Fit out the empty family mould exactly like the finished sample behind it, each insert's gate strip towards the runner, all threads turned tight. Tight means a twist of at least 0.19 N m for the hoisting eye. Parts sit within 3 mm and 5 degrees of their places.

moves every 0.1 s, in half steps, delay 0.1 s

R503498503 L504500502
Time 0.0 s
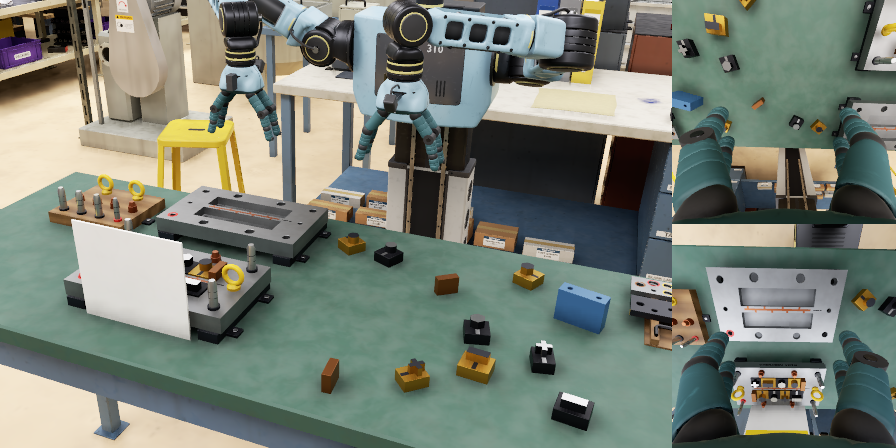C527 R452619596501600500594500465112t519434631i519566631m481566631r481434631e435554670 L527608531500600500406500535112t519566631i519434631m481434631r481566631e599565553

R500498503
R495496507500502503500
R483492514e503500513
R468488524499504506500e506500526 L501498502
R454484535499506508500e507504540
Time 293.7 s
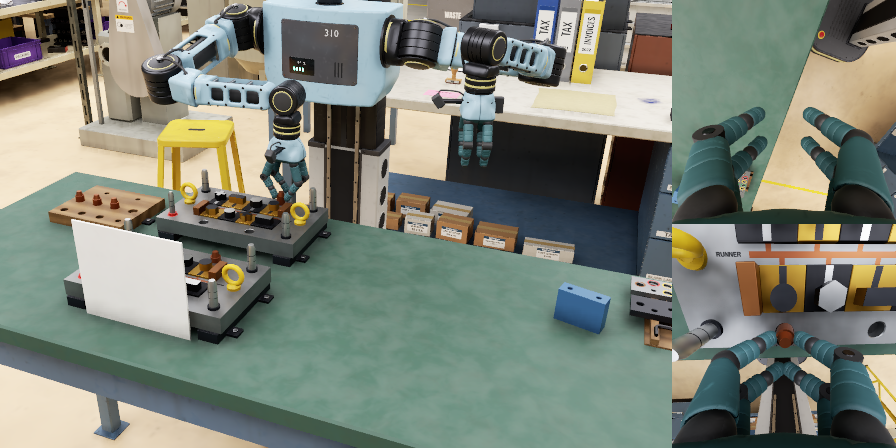C527 R471664617496600500407496537014t519486632i519516631m481505628r481494628e402606644 L569628582500600500507500600038t519527631i519473631m481473631r481528631e615594640

R498510501
R497508503
R497508503
hold
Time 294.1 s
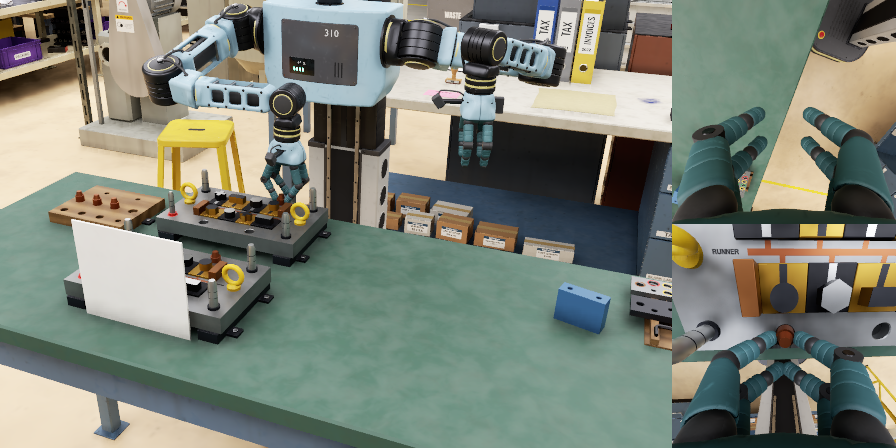C527 R471666617496600500407496537014t519486632i519516631m481505628r481494628e402607645 L569628582500600500507500600038t519527631i519473631m481473631r481528631e615594640

hold
hold
Rt499511496i501482493m500491496r500509496
R498500501t500505498i500492497m500496498r500504498
R500498503t500499500i500501500m500501500r500499500
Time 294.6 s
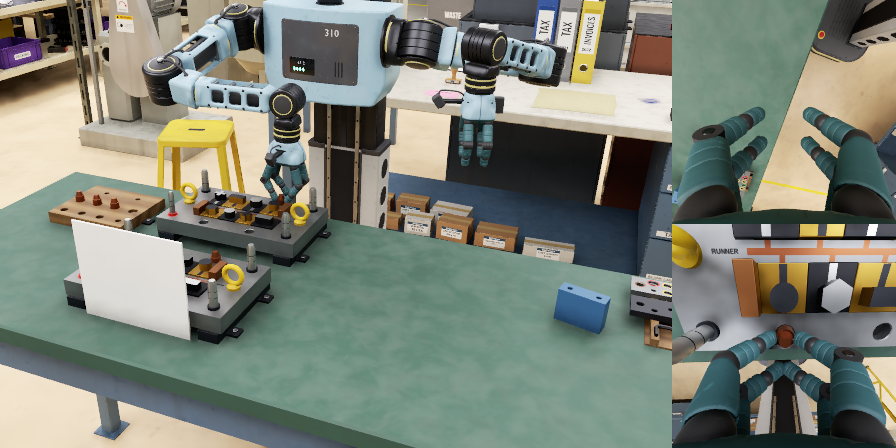C527 R471666617496600500407496537014t519486632i519516631m481505628r481494628e402607645 L569628582500600500507500600038t519527631i519473631m481473631r481528631e615594640

R500494503t500497500i500503500m500503500r500497500
R500476503t500495500i500504500m500505500r500495500
R494454502500506500500t500488500i500511500m500514502r500487502
R473428502502520499500t500490499i500509499m500515502r500486502
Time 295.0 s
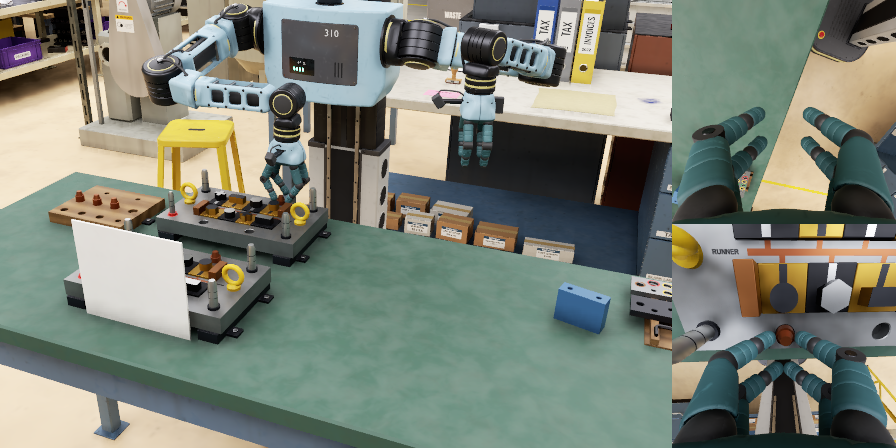C527 R471665617496600500407496537020t519483632i519520631m481508628r481491628e402607644 L569628582500600500507500600038t519527631i519473631m481473631r481528631e615594640

R447414502502538499500t500494500i500504500m500513502r500488502
R412422500502554499500m500508502r500492502
R386444500500568500500m500505501
R369468499500576500500i500499500
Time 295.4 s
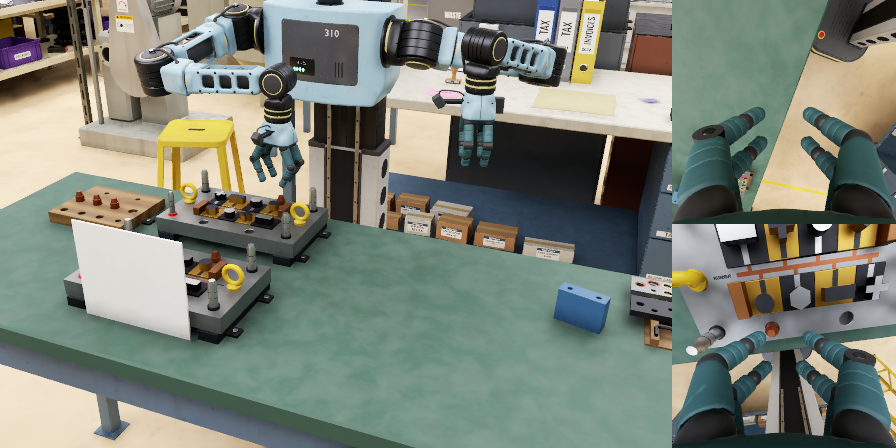C527 R465653617497600501414497552036t519474631i519527631m481522630r481477630e396602647 L569628582500600500507500600038t519527631i519473631m481473631r481528631e615594640

R365486500500584500500
R364494498500588500500r500499500
R367498499500590500500
R368500500500592500500
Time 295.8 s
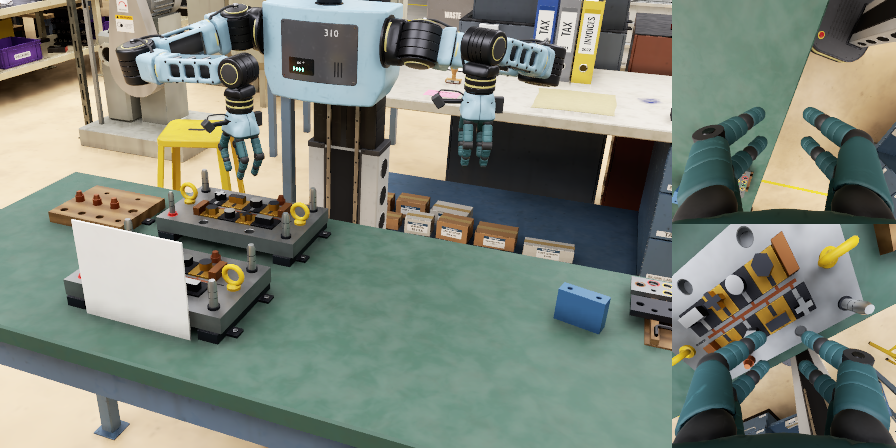C527 R442649616498600502450498587035t519474632i519526631m481525631r481475631e381600664 L569628582500600500507500600038t519527631i519473631m481473631r481528631e615594640

R371500500500594500500
R371500500500594500500
R372500499498594501500
R372500499498594501500
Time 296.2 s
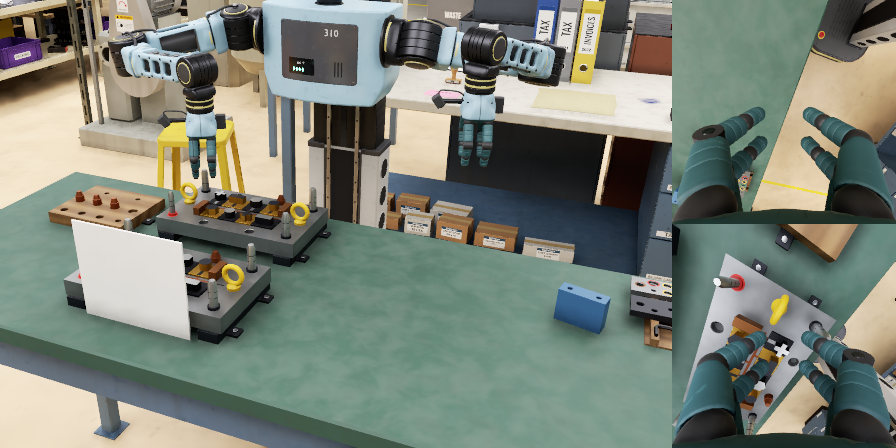C527 R424649616500600502493498600035t519474632i519526631m481525631r481475631e376599674 L569628582500600500507500600038t519527631i519473631m481473631r481528631e615594640

R372500499498594501500
R371500500498592501500e485482551
R368500500498590501500
R365506500498586501500
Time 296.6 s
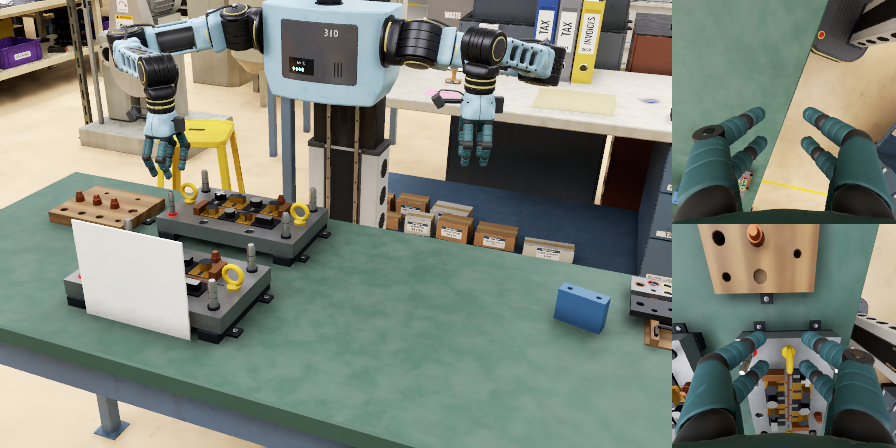C527 R403649615501600502544498590035t519474632i519526631m481525631r481475631e372597685 L569628582500600500507500600038t519527631i519473631m481473631r481528631e615594640

R368520500500582503500
R379544501500574503500
R400566502500566503500
R432574502498550504500
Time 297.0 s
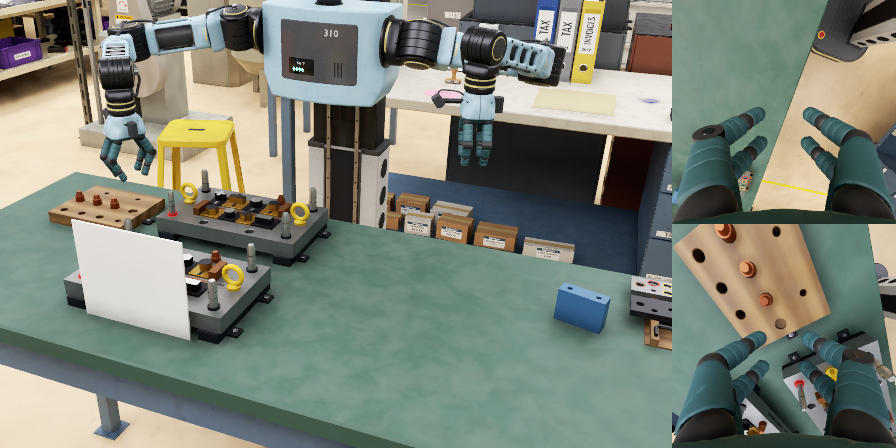C527 R382652615501600501579498561035t519474632i519526631m481525631r481475631e371596690 L569628582500600500507500600038t519527631i519473631m481473631r481528631e615594640

R463566502498534504500
R483544501497518503500
R496522501498508501500
hold
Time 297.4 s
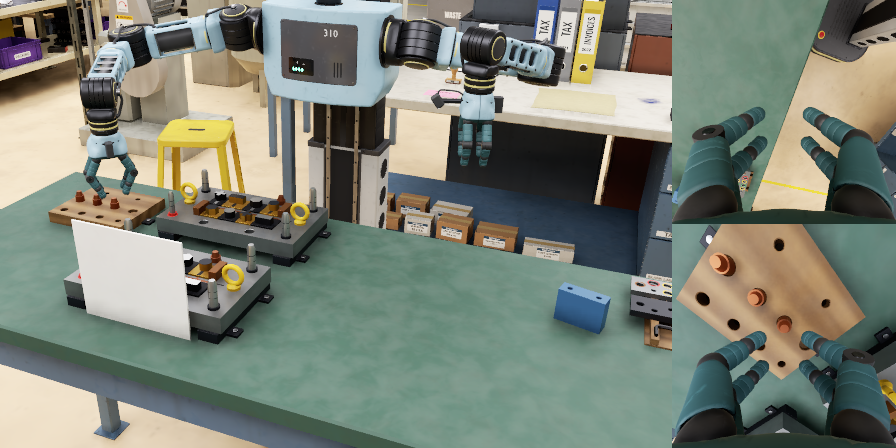C527 R373663615500600501592499540035t519474632i519526631m481525631r481475631e371598691 L569628582500600500507500600038t519527631i519473631m481473631r481528631e615594640

hold
hold
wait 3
R503500500
hold
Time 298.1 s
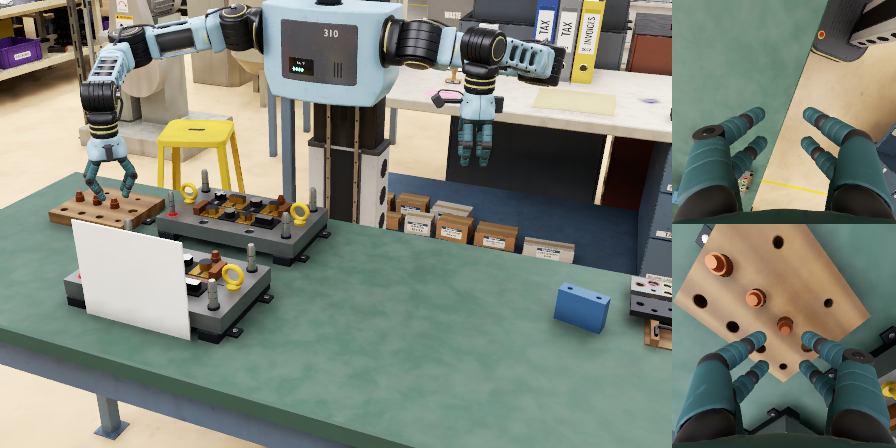C527 R373664615500600501592499539035t519474632i519526631m481525631r481475631e371599691 L569628582500600500507500600038t519527631i519473631m481473631r481528631e615594640

hold
hold
R501508504
R502520506498500501500
R502532506
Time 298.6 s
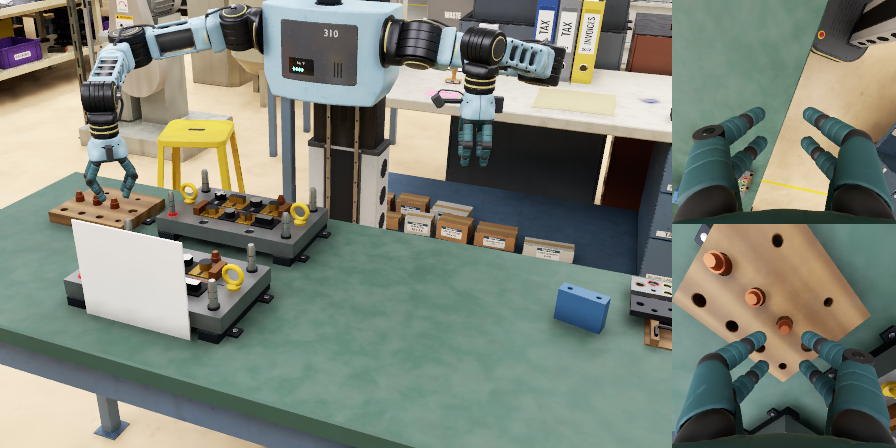C527 R374664615500600501592499539035t519474632i519526631m481525631r481475631e372599691 L569628582500600500507500600038t519527631i519473631m481473631r481528631e615594640

R501538504
R501534504
R500528503
hold
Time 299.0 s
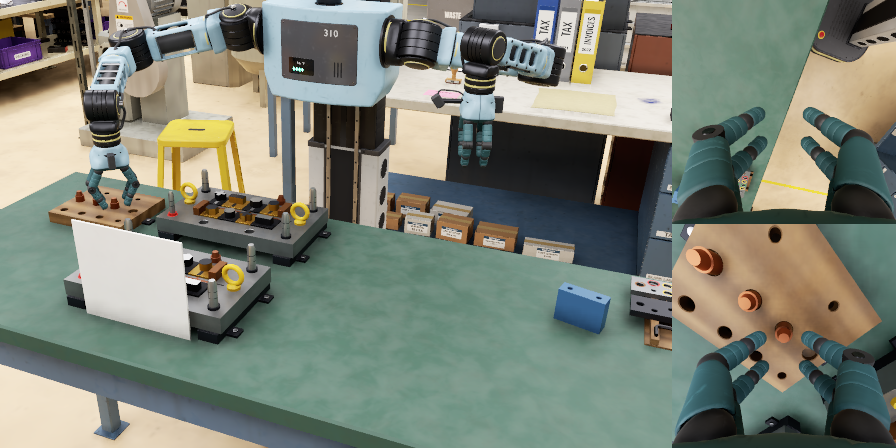C527 R374670615500600500592500539035t519474632i519526631m481525631r481475631e372600691 L569628582500600500507500600038t519527631i519473631m481473631r481528631e615594640

hold
hold
hold
Rt500507500i500494500m500494500r500507500
Rt500513500i500488500m500488500r500513500
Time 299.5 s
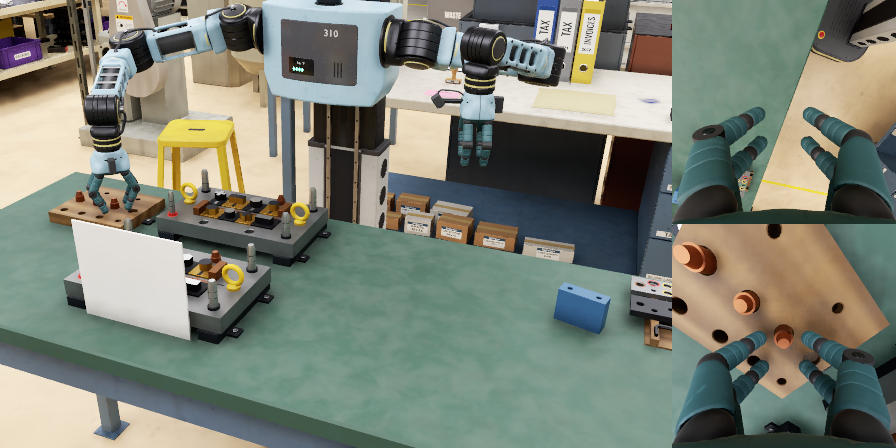C527 R374672615500600500592500539035t519474632i519526631m481525631r481475631e372601690 L569628582500600500507500600038t519527631i519473631m481473631r481528631e615594640

Rt500513500i500488500m500488500r500513500
Rt500507500i500489500m500490500r500506500
Rt500501499i500500499r500505500
Rt500506498i500494498m500497499r500505498
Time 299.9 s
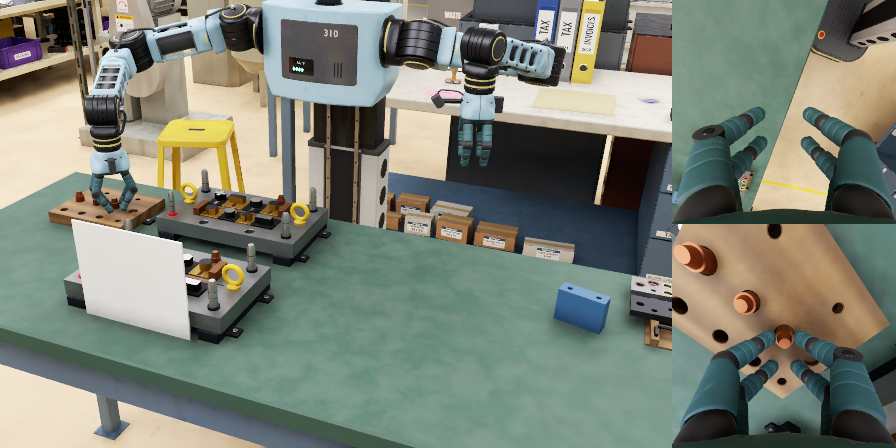C527 R374672615500600500592500539016t519485632i519517632m481514631r481486631e372601690 L569628582500600500507500600038t519527631i519473631m481473631r481528631e615594640

Rt500511496i500487495m500491496r500512495
Rt500515494i500480491m500485492r500517491
Rt500515494i500478491m500485492r500515492
R503496503i500478490r500512494
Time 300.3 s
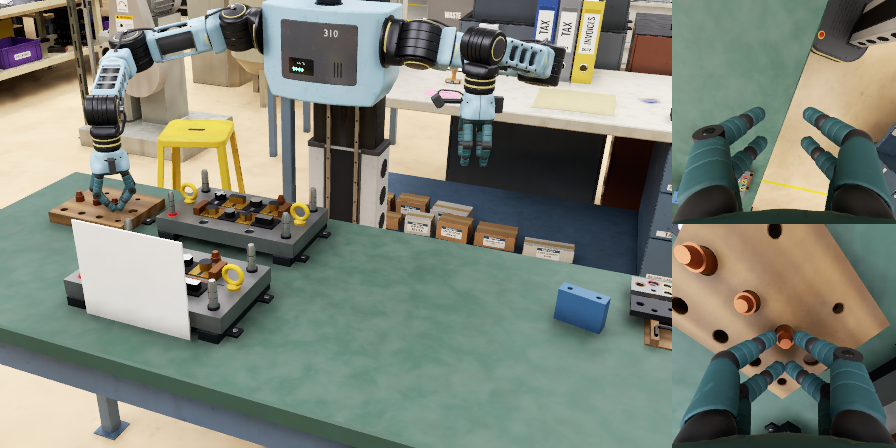C527 R373672615500600500592500539014t519486631i519517631m481507629r481495628e372601690 L569628582501600500507500600038t519527631i519473631m481473631r481528631e615594640

R503492503
R503474503500502500500
R504448502499504498500
R512412495499510498500
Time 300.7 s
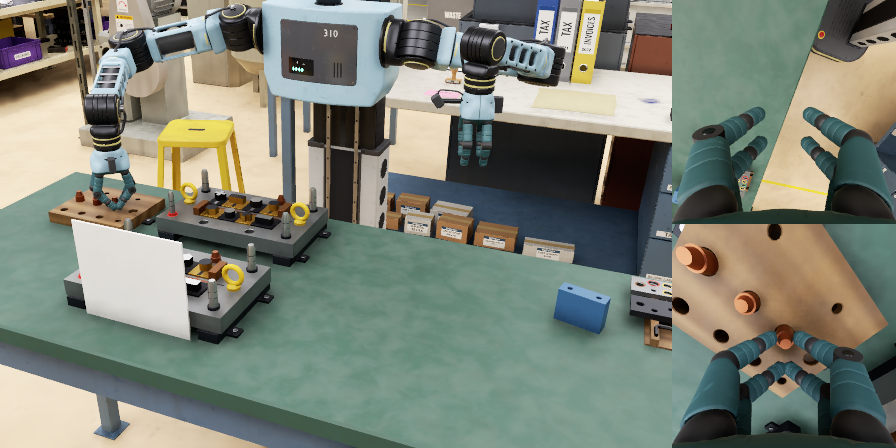C527 R374671615500600500592500539014t519486631i519517631m481506628r481495628e372601691 L569628582501600500507500600038t519527631i519473631m481473631r481528631e615594640

R525382490500516500500
R555374473500522500500
R587384457500528500500e507478442
R617418440502534499500e517488416
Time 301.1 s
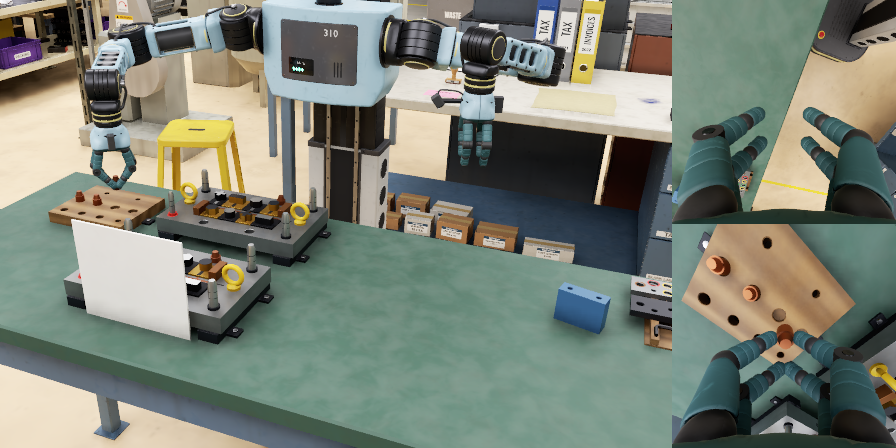C527 R377655614500600499595500533014t519486631i519517631m481506628r481495628e371597690 L569628583501600500507500600038t519527631i519473631m481473631r481528631e615594640

R637452431502536499500e527498400
R648478425502538499500e539508387
R652492424499540498500e549510384
R652496424499540498500
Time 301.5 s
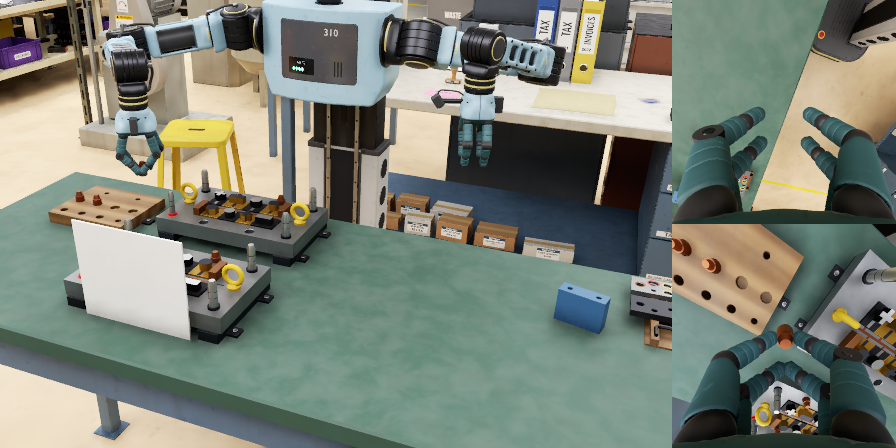C527 R397645603500600500599500514014t519486631i519517631m481506628r481495628e375596676 L569628582501600500507500600038t519527631i519473631m481473631r481528631e615594640

R652496424499540498500
R652496424499540498500
R652500424499540498500
R652508424499538498500
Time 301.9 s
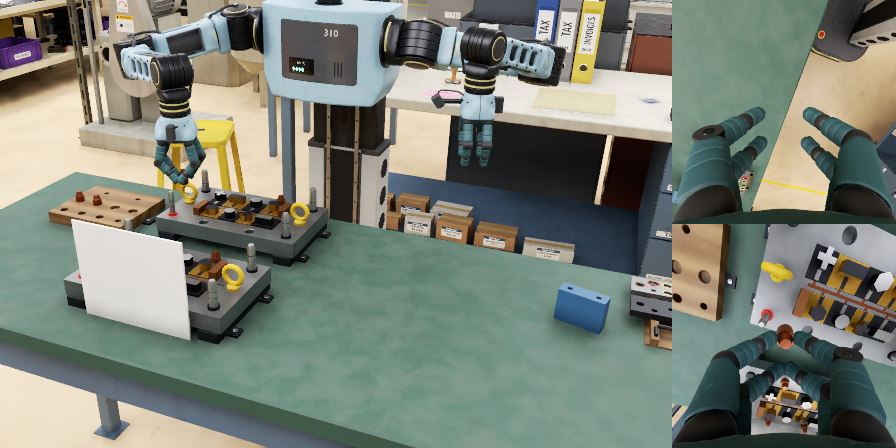C527 R421644590500600500600500492014t519486631i519517631m481506628r481495628e385597657 L569628582501600500507500600038t519527631i519473631m481473631r481528631e615594640

R648522425499536498500
R630552434496532498500
R603580449496526498500
R565588469496520498500
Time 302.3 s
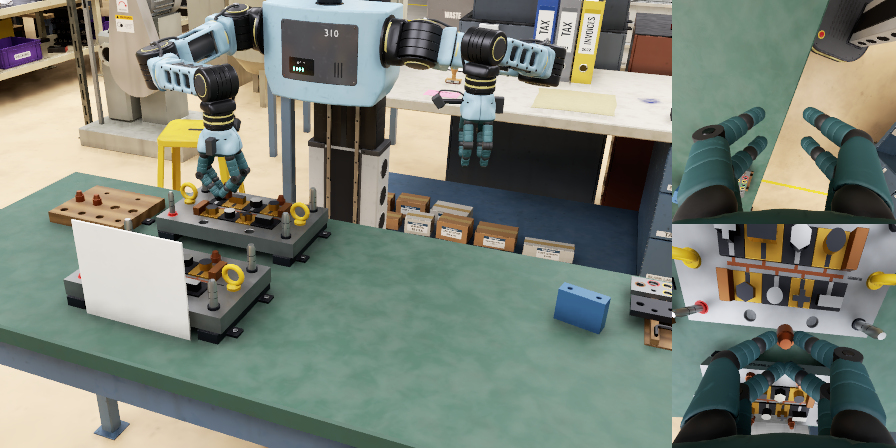C527 R444647577500600501596501471014t519487631i519517631m481506628r481495628e403598641 L569628582501600500507500600038t519527631i519473631m481473631r481528631e615594640

R534576485
R512550495497506500500
hold
hold
